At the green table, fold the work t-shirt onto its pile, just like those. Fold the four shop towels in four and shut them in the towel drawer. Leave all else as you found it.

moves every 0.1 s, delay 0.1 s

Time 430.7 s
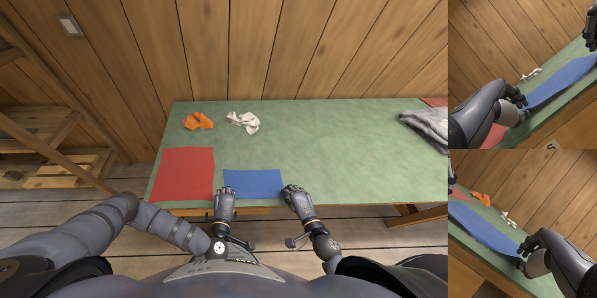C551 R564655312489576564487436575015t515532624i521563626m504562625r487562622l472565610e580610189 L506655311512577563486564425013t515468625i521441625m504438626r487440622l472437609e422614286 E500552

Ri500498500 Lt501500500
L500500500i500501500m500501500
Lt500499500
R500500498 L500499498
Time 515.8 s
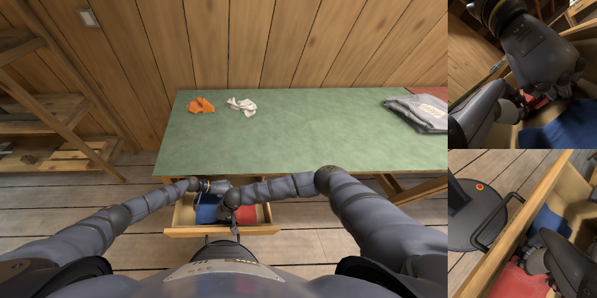C552 R508689297547588501412547498000t514537625i522551626m505551627r487549623l472549609e577599301 L507689323546589501411546498000t517457624i521443626m504448625r488452622l473450609e416617278 E500552

R498498499t501492500i499514500m498509498r500516499l499518501 L499498500t498514501i500491499m500488500r500484501l499485500
R498497499t501488500i500514500m500512499r501514499l500512500 L499498500t498516501i500490499m500486501r501490499l500485500
R499498500t501487501i500512500m500511500r501510499l501505499 L499498500t498516502i500490500r501492499l501491499
Rt500494500i500504499m500507500l501504499 L499498500t499506500i500497500m500496500
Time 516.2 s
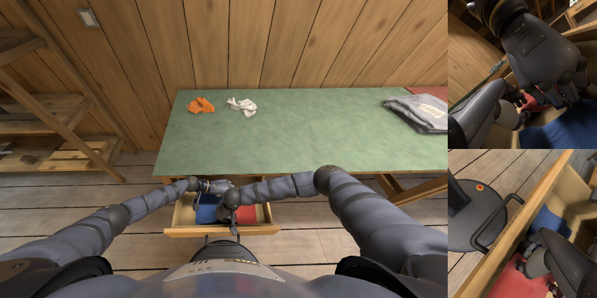C552 R507688297547588501412547498018t515530624i521565626m504562625r487564622l472566610e577599301 L507688323546589501411546498020t515470624i521435625m504435625r488437622l472434610e415617278 E500552

R500499500t500499500i500501500m500502501 Lt500501500
Ri500499500 Lm500501500
hold
hold
hold
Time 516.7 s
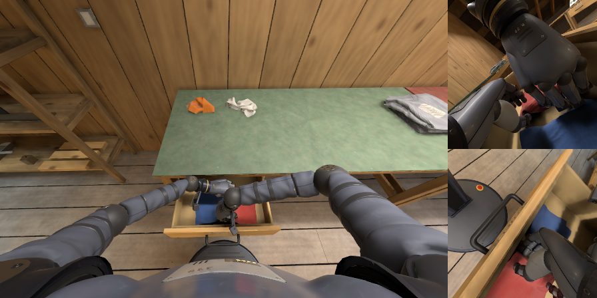C552 R507687297547588501412547498024t515527624i521567625m504566626r488567621l472569609e577598301 L507687323546589501411546498025t515473624i521434625m504434625r488433622l473431609e415617278 E500552

R494491500500500501500 L494491499
R488481500500500502500 L488481499500500502500
R484469500500500504500e500488509 L485469500500500504500e469477511
R485461499500500507500e506484509 L487461500500500507500
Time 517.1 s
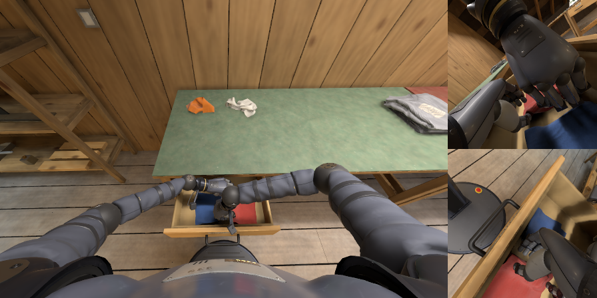C552 R503680297544590501410544498024t515527624i521567625m504566626r488567621l472569609e577596303 L503680323544590501410544498024t515473624i521434625m504434625r488433622l473431609e407612280 E500552

R492457500500501509500 L486456500500500508500
R501457501500502511500 L485456499499499509500
R510459503500504513500 L482458499499497509500
R516462504500505514500 L479459500499494508500
